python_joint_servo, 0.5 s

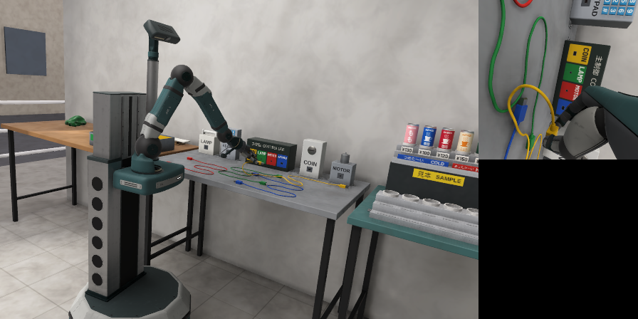R joints -56 18 126 -25 -67, 403 457 879, 79 17 -59, -23 97 -2, 4, tips 17 34 124, 15 61 126, 6 45 63. Torso joints 485. Base. Camera 1007 -1262 1293, -37 90 -22, 91 40 9
arm.servo_j([-0.971, 0.310, 2.197, -0.431, -1.178])
arm.gripper.move(0.004)
arm.move_thumb(0.017, 0.034, 0.124)
arm.move_index(0.015, 0.061, 0.126)
arm.move_middle(0.006, 0.045, 0.063)
torso.move(0.485)
base.move(0.000, 0.000, 0.000)

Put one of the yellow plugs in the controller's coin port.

arm.servo_j([-1.192, 0.199, 2.339, -0.464, -1.184])
arm.gripper.move(0.000)
arm.move_thumb(0.019, 0.062, 0.112)
arm.move_index(0.021, 0.033, 0.113)
